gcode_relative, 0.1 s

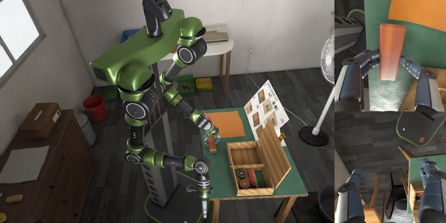R 352 -219 949, 0 0 -100, -50 87 0, 126, tips 0 -75 146, 12 74 147, -12 74 147. L 185 257 820, -1 0 -100, 82 57 -1, 38, tips 0 27 144, 12 -28 146, -12 -28 146. Base. Camera 617 -752 2151, -45 58 -67, 84 53 -11

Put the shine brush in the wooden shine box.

T2 G91 G1 X-0.8 Y-0.2 Z14.1 A0.0 B0.0 C0.0 S23.2
